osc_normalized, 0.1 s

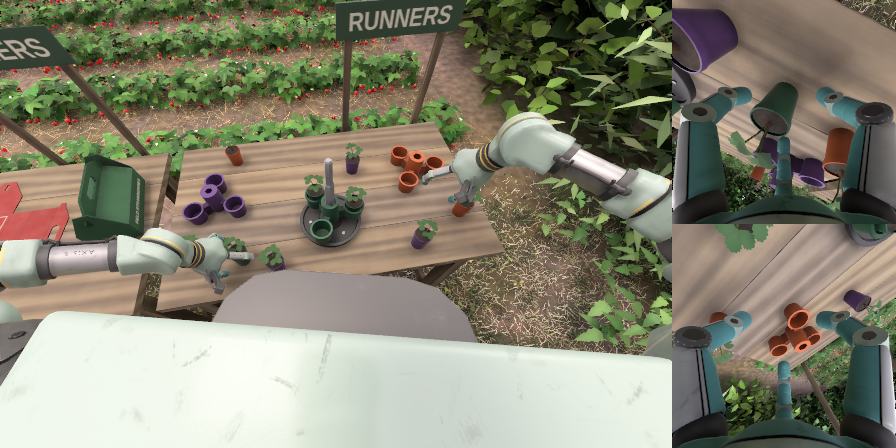R 545 -254 182, 32 23 -92, 75 53 40, 82, tips 0 -49 146, 42 24 147, -42 24 147. L 337 314 54, 34 -17 -93, -83 40 -38, 81, tips 0 49 147, 42 -24 147, -42 -24 147. Base. Camera 92 5 714, 49 4 -87, 7 -100 0

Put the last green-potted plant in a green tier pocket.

[0.000, 0.000, 0.000, 0.000, 0.000, 0.000, -0.15, 0.000, 0.000, 0.000, 0.000, 0.000, 0.000, 0.000, 0.000, 0.000, 0.000, 0.000, 0.000, 0.000, 0.000, 0.000, -0.03, 0.000, 0.000, 0.000, -0.058, 0.033, 0.000, 0.058, 0.033, 0.000, 0.000, 0.000, 0.000]
